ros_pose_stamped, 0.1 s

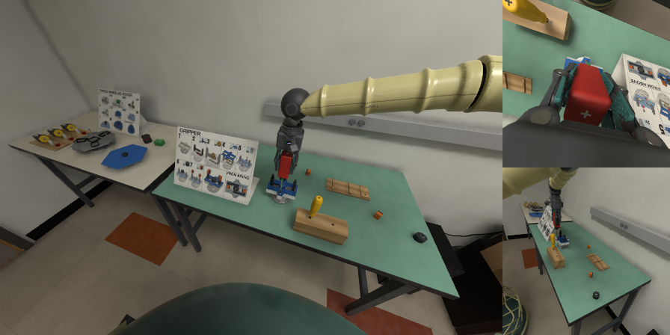R 631 23 246, 1 0 -100, 7 100 0, 42. Base. Camera 130 21 659, 72 20 -66, 26 -97 0
pose: {position: {x: 0.6308, y: 0.0232, z: 0.2461}, orientation: {x: 0.036, y: 0.999, z: 0.001, w: 0.006}}
gripper: {position: 0.0416}
base: {forward: 0.0000, left: 0.0000, turn_left: 0.000}

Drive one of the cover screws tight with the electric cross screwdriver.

pose: {position: {x: 0.6309, y: 0.0229, z: 0.2388}, orientation: {x: 0.036, y: 0.999, z: 0.002, w: 0.006}}
gripper: {position: 0.0319}
base: {forward: 0.0002, left: 0.0000, turn_left: 0.000}
